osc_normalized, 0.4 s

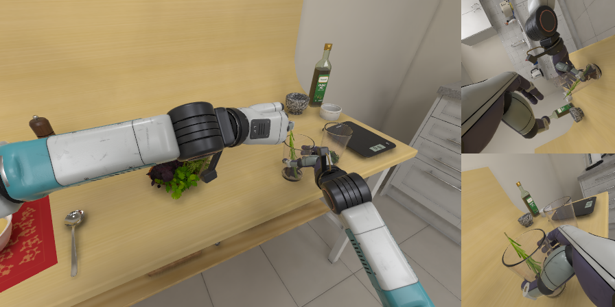R 507 -439 81, 90 24 -37, 26 -97 0, 73, tips 15 5 122, 21 96 121, 4 90 123, -13 89 120, -28 89 104. L 476 -298 232, 78 -54 -32, 57 82 0, 34, tips 15 -23 122, 23 -72 123, 6 -72 123, -8 -31 78, -18 -32 70. Camera 125 -39 470, 72 -35 -59, -43 -90 0

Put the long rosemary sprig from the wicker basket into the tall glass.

[0.021, 0.010, -0.005, 0.000, 0.000, 0.004, -0.60, -0.003, -0.119, 0.006, -0.005, 0.039, -0.007, -0.001, 0.047, -0.001, 0.000, 0.019, 0.002, 0.000, 0.000, 0.000, 0.025, 0.014, 0.002, 0.000, 0.000, 0.004, 0.28, 0.000, 0.000, 0.000, 0.000, 0.000, 0.000, 0.000, 0.000, 0.000, 0.000, 0.000, 0.000, 0.000, 0.000, 0.000]
